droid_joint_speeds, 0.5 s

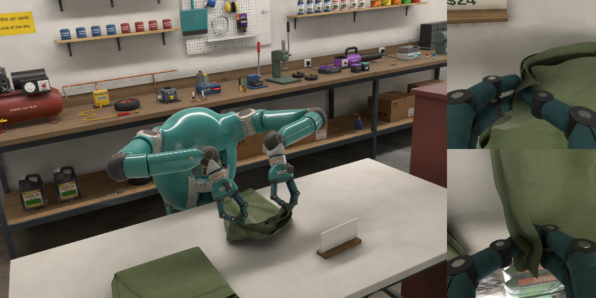R joints 109 62 -70 108 67 -74 -17, 610 -100 111, 53 14 -84, -7 99 12, 0, tips 0 -6 141, 12 8 145, -12 8 144. L joints 113 61 -76 108 -111 71 -17, 608 90 107, 52 -15 -84, -10 -99 11, 0, tips 0 6 142, 12 -9 145, -12 -8 144. Torso joints 388. Base. Camera 1686 -610 781, -86 38 -33, 43 90 -8

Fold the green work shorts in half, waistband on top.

[-0.01, -0.02, -0.01, -0.06, 0.01, 0.02, -0.04, 1.00, 0.000, 0.000, 0.000, 0.000, 0.000, 0.000, 0.000, 0.000, 0.000, -0.01, -0.02, -0.01, -0.06, 0.01, -0.02, -0.04, 1.00, 0.000, 0.000, 0.000, 0.000, 0.000, 0.000, 0.000, 0.000, 0.000, 0.000, -0.219, 0.002, 0.003]
